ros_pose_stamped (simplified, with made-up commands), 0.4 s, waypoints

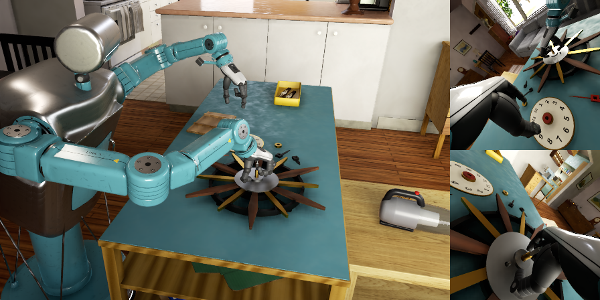R 671 95 33, -2 2 -100, 74 67 0, 28, tips 16 17 107, 17 77 107, 6 44 73. L 543 394 162, 0 0 -100, -90 43 0, 36, tips 15 -13 126, 14 -83 127, 6 -44 74. Base. Camera 772 -893 655, -18 87 -47, 98 21 1
right_pose: {position: {x: 0.6712, y: 0.0952, z: 0.0328}, orientation: {x: -0.407, y: -0.913, z: -0.003, w: 0.013}}
right_gripper: {position: 0.0285}
right_thumb: {thumb_x: 0.0158, thumb_y: 0.0169, thumb_z: 0.1066}
right_index: {index_x: 0.0165, index_y: 0.0769, index_z: 0.1073}
right_middle: {middle_x: 0.0062, middle_y: 0.0439, middle_z: 0.0727}
left_pose: {position: {x: 0.5429, y: 0.3940, z: 0.1619}, orientation: {x: 0.535, y: -0.845, z: -0.001, w: 0.000}}
left_gripper: {position: 0.0357}
left_thumb: {thumb_x: 0.0147, thumb_y: -0.0128, thumb_z: 0.1256}
left_index: {index_x: 0.0144, index_y: -0.0830, index_z: 0.1269}
left_middle: {middle_x: 0.0062, middle_y: -0.0438, middle_z: 0.0744}
base: {forward: 0.0000, left: 0.0000, turn_left: 0.000}

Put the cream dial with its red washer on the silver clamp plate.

right_gripper: {position: 0.0286}
right_thumb: {thumb_x: 0.0157, thumb_y: 0.0169, thumb_z: 0.1065}
right_middle: {middle_x: 0.0062, middle_y: 0.0440, middle_z: 0.0735}
left_pose: {position: {x: 0.5426, y: 0.3940, z: 0.1621}, orientation: {x: 0.535, y: -0.845, z: -0.001, w: 0.000}}
left_gripper: {position: 0.0712}
left_thumb: {thumb_x: 0.0157, thumb_y: 0.0122, thumb_z: 0.1236}
left_index: {index_x: 0.0154, index_y: -0.1060, index_z: 0.1239}
left_middle: {middle_x: 0.0062, middle_y: -0.0439, middle_z: 0.0745}
